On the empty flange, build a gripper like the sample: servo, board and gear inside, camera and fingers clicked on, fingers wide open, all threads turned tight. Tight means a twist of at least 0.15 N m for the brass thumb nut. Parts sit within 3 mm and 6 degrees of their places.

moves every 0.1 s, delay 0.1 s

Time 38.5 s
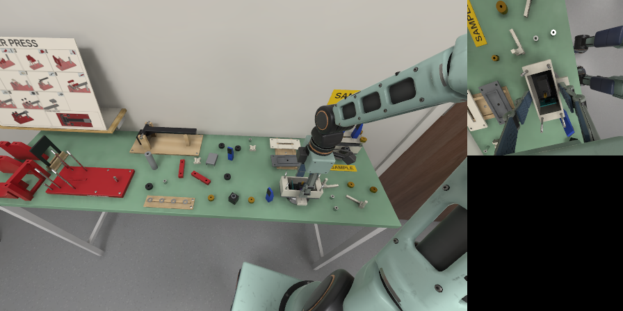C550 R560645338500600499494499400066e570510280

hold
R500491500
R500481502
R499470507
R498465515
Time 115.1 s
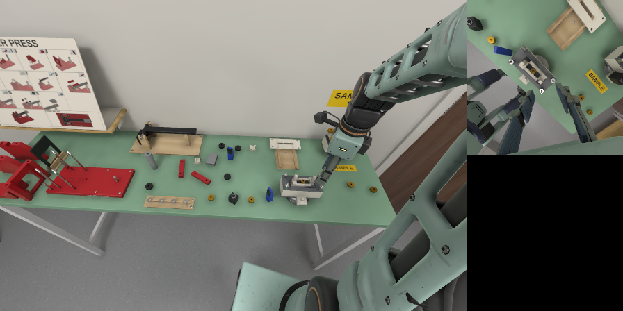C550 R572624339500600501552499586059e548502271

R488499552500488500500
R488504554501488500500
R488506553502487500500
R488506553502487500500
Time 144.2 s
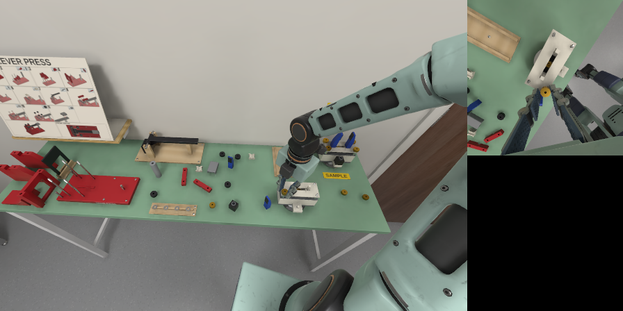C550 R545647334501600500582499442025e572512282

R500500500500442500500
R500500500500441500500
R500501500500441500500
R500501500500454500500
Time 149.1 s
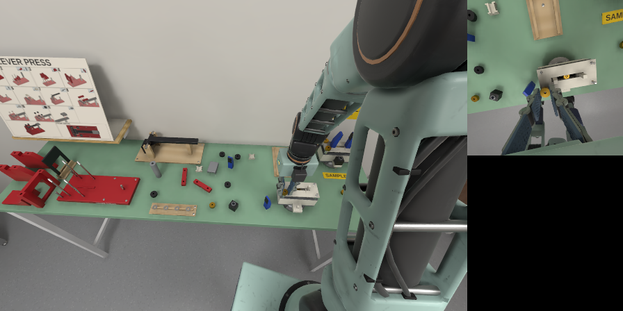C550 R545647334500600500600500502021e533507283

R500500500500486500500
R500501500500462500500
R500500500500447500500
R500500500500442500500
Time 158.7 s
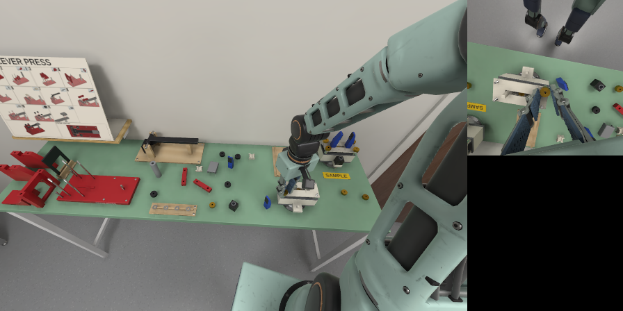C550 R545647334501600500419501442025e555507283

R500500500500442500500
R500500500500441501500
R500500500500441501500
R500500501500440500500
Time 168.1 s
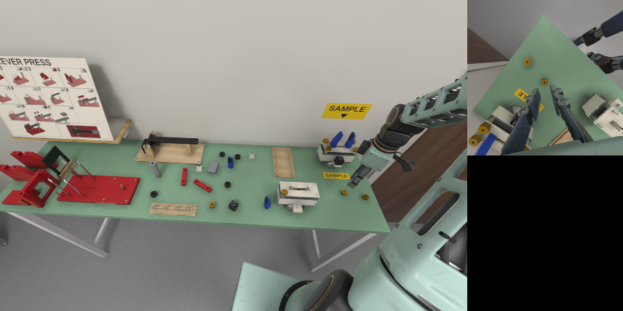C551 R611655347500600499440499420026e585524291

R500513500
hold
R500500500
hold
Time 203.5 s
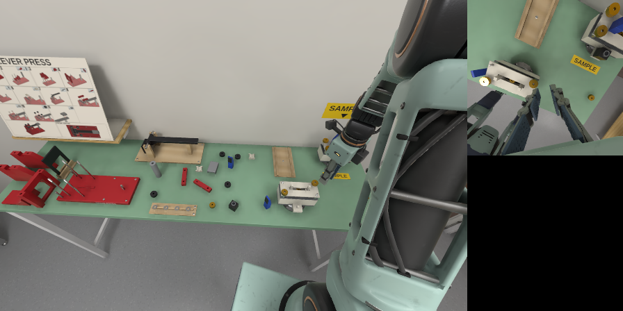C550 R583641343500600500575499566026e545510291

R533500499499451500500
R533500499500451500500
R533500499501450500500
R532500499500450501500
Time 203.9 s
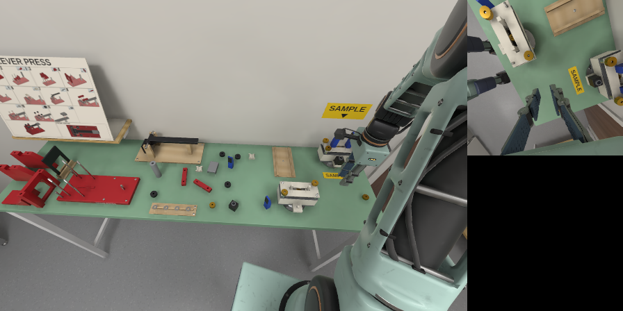C550 R599641343500600500500500600026e559512291

R532500499500450500500
R533500499500450500500
R533500499500450500500
R533500499500450500500
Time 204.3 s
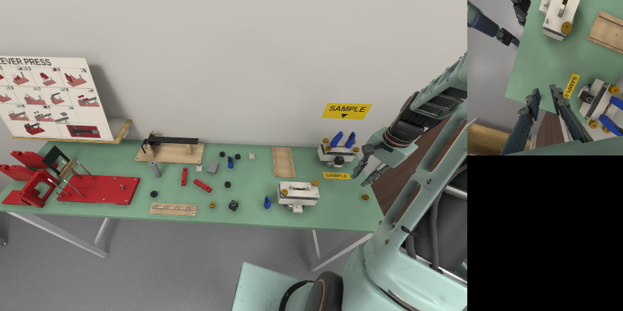C550 R613641342500600499432501573026e571515290

R533501499501451500500
R530507499501454500500
R527515499500458500500
R519526500500470500500
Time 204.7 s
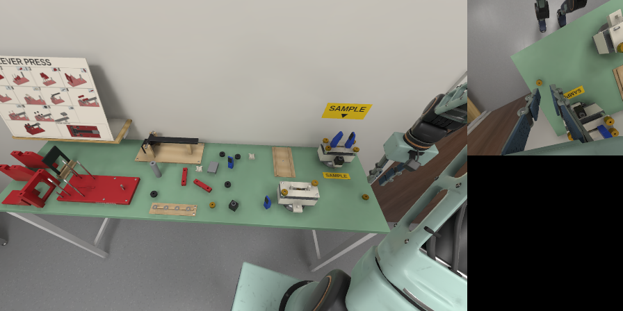C550 R626643342500600500402500519026e580519289

R512535500501481499500
R506534500501490499500
R501525500
R500513500
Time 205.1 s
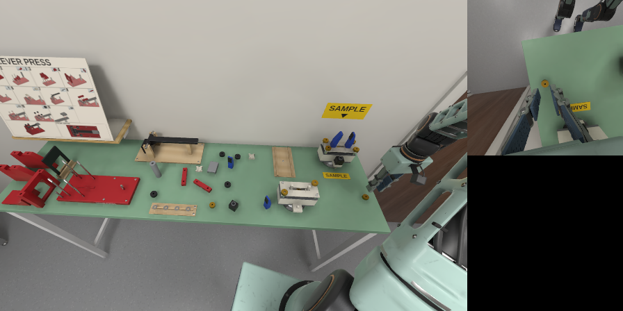C551 R630656342500600500400500493026e589527292

hold
hold
R499507500500500500508
R500516500
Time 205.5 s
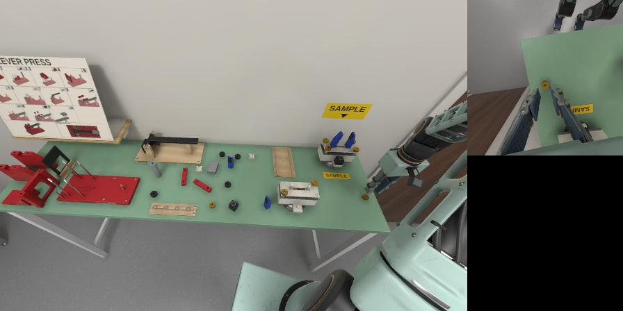C550 R630659342500600500400500493026e590529293

R500521500
R500521500
R500520499
R500516500
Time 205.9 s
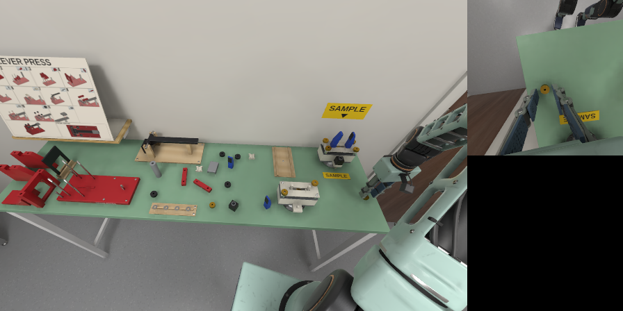C550 R630669342500600500400500493034e593534296

R500509500
hold
hold
hold
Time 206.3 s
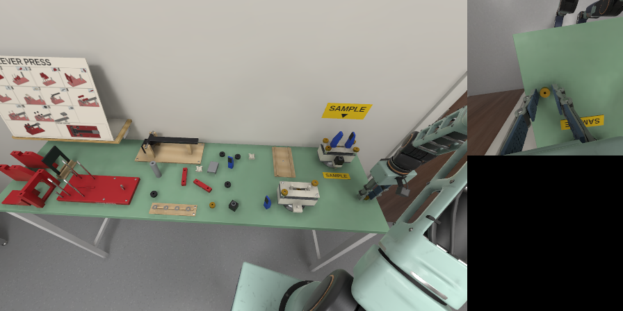C550 R630671342500600500400500493034e594535297

R500500500499500500478
hold
hold
hold
hold
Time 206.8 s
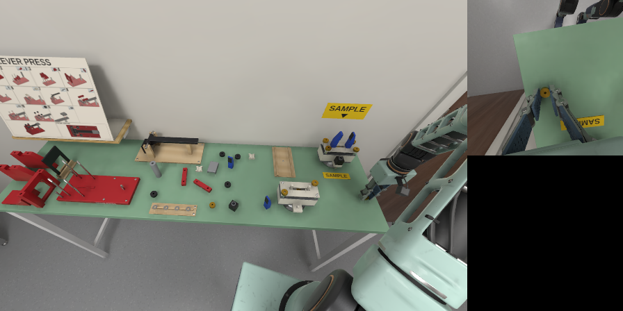C550 R630671342500600499400500493020e594535298

hold
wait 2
R500498500
R500489500
R500478500
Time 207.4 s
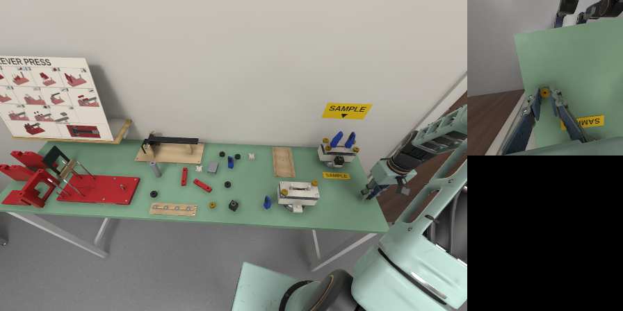C551 R630670342500600499400500493020e593535297

R500464500
R499454500
R496449499500495500500
R492453498500487500500
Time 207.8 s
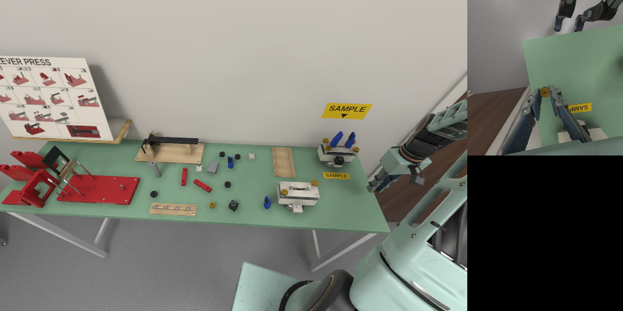C550 R630651342501600500400501491020e587524290

R484465498500475500500
R476479497499463501500
R471490495499455501500
R469497495500452501500
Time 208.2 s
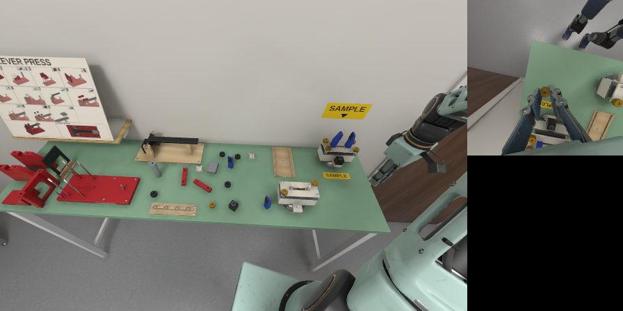C551 R620640340501600500418500442020e582516282

R468500495500450500500
R468500495500450500500
R468500495499450501500
R467500494499449501500
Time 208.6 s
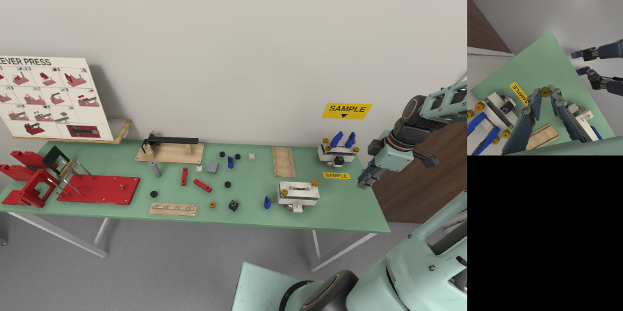C550 R606640338501600500480500402020e579513277

R467500494500449501500
R468500495500450501500
R467501495500449501500
R468500495500450501500
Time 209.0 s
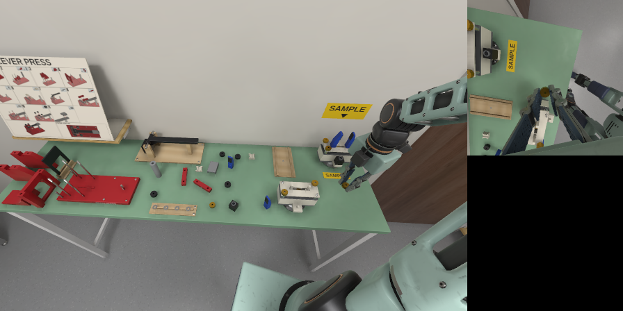C550 R592640335501600500554499416020e577510273

R468500494500449500500
R468500495500451501500
R470500495499454501500e507501493
R476501496499461501500e519507492
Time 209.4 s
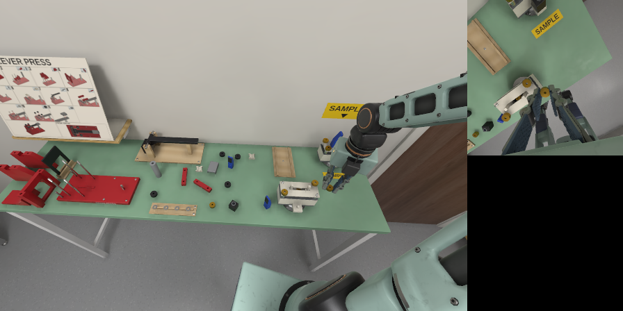C550 R578640333501600499597499475020e578510270

R484506497500475501500e524511496
R491510499500486501500e522511501
R496508500e513508502
Re505503500
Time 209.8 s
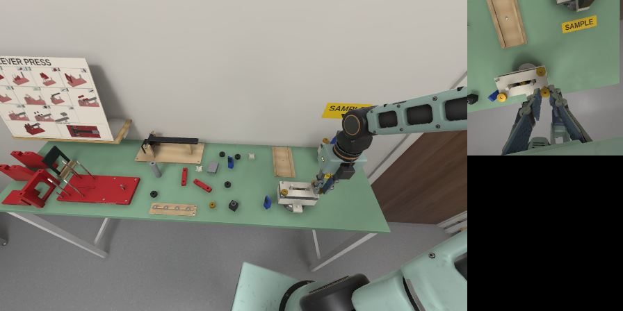C550 R573643332500600499600500501020e585513269

hold
R500500500500500500500
hold
R500502500
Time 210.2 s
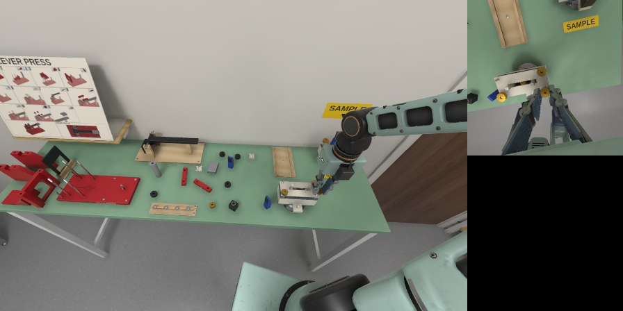C551 R573643332500600499600500501020e586514270

R500504500e506503501
R500506500e508505501
R501506500e507505502
R500506500e507505502
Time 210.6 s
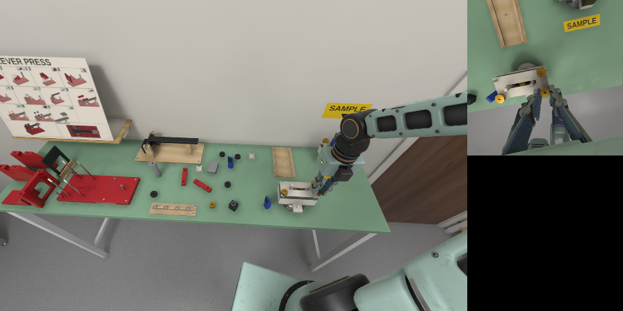C550 R573645332500600499600500501020e589516270

R500505500e505503502
R500505500e502502503
R500504500e501501502
R500500500
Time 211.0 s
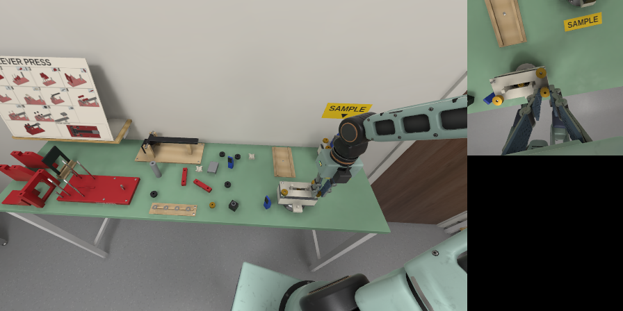C550 R573647332500600499600500501020e590517272

hold
hold
hold
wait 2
R500500500500524500507
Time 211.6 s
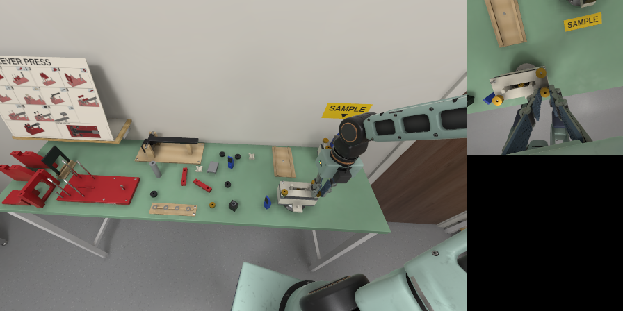C550 R573647332500600499600500501020e590517271

R500500500501549499500
R500500500500558499500
R500500500500559499500
R500500500500560499500
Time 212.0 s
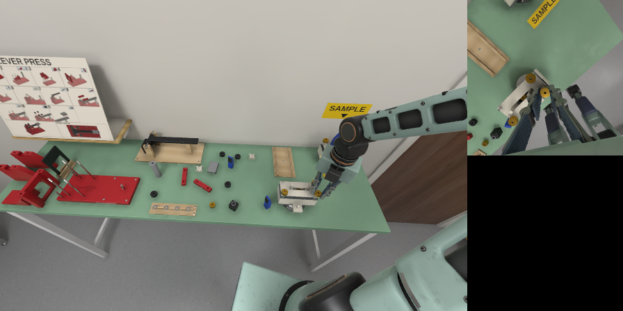C550 R573647332500600500577500437020e583513273

R500500500500559499500
R500500500500559500500
R500500500500559500500
R500500500500560499500
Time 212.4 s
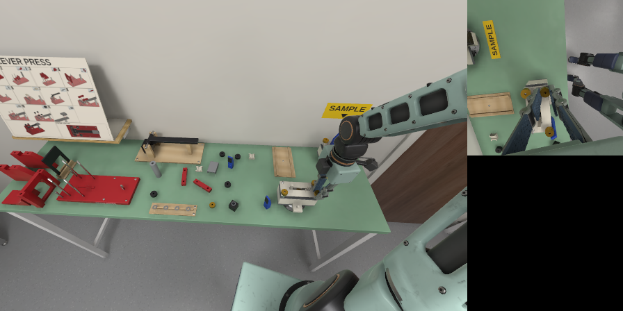C550 R573647332501600500500500400020e574510276

R500500500499560499500
R500500500500559500500
R500500500500558500500
R500500500500559500500
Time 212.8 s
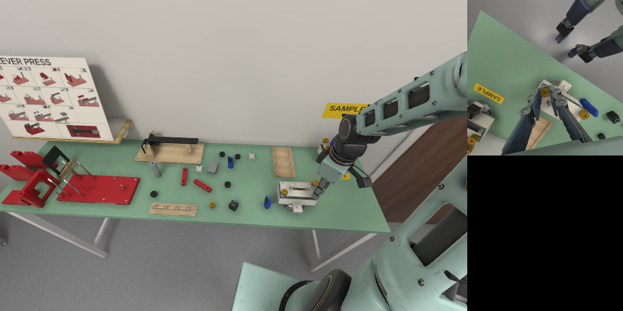C550 R573647332501600499415500448020e565508279

R500500500500559500500
R500500500500559500500
R500500500500558499500
R500500500500559499500
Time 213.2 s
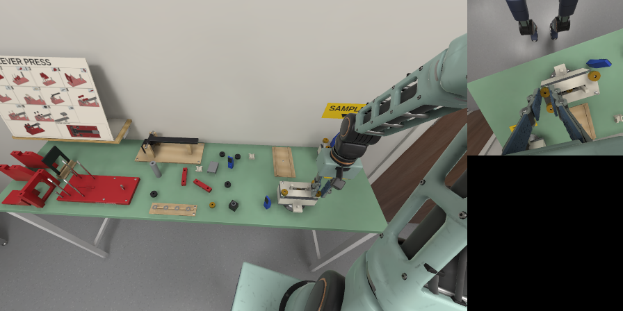C550 R573647332500600499406501534020e559508281

R500500500500559500500e492499502
R500500500500560500500
R500500500500559500500
R499500500500559500500
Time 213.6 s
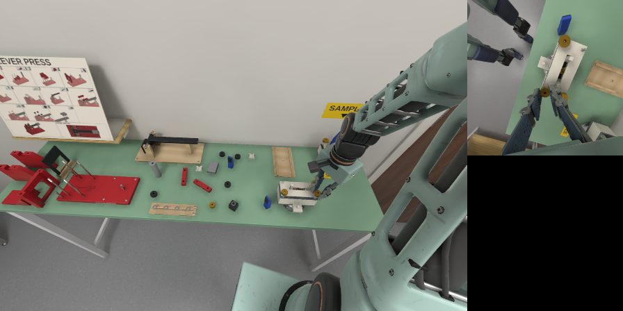C550 R573647332500600500468500595020e555507283

R499500500500559499500
R499500500500560499500
R499500500500559500500
R499500500500558500500
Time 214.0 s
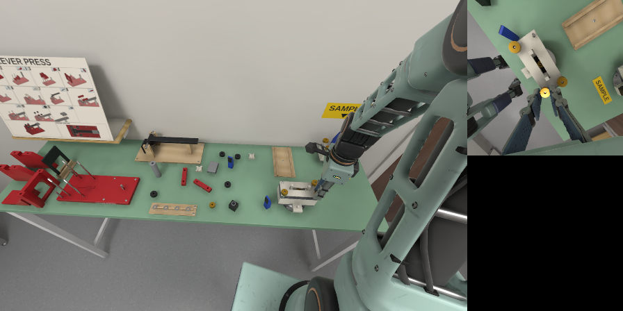C550 R573647332500600500553500585020e550507284

R499500500500560500500
R499500500500559500500
R499500500500559500500
R499500500500559500500e489501504
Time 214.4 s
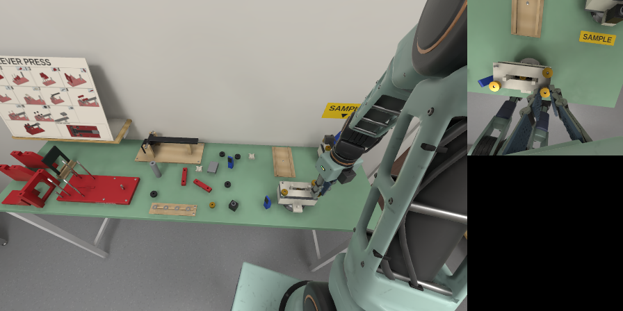C550 R573647332500600500600500510020e544508286

R499500500500554499500e485502506
R499500500500534499500
hold
hold
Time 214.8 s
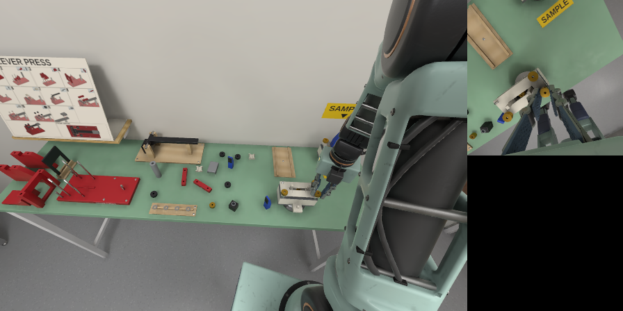C550 R573647332501600501591500458020e540509288

hold
R500500500500500501510
R500500500500500501505
hold
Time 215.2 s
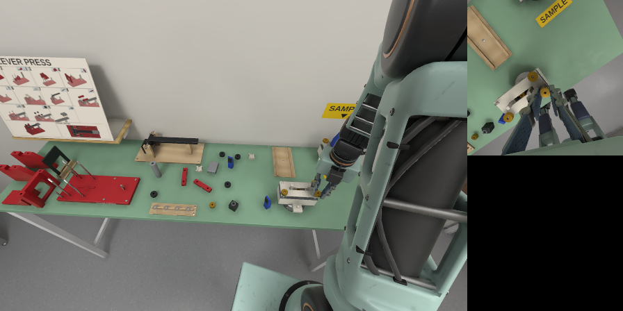C550 R573647332500600501591500458026e541509288

hold
R500500500500486500500
R500500500500463500500
R500500500500446500500
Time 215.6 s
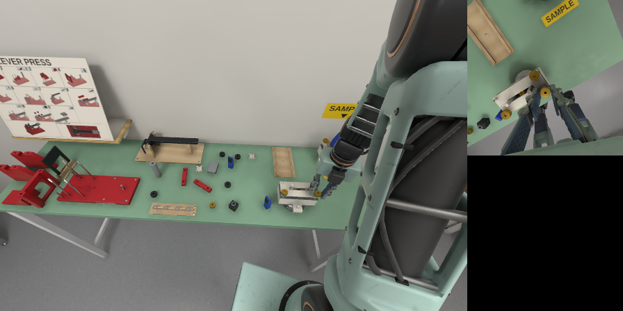C550 R573647332500600500598500482025e542508287

R500499500500441500500
R500499500500441500500
R500500500500440500500
R500500500500442500500
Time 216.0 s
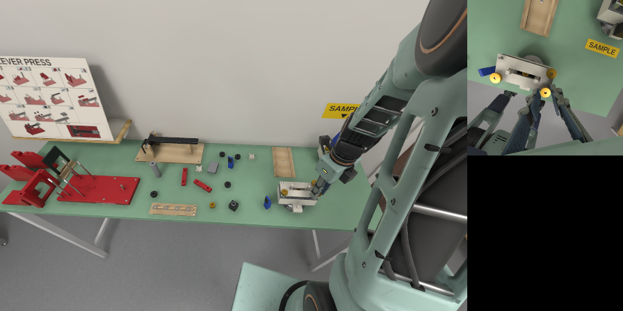C550 R573647332500600500582500557025e546508286

R500500500500441500500
R500500500500440501500
R500500500500441501500
R501500500500442500500
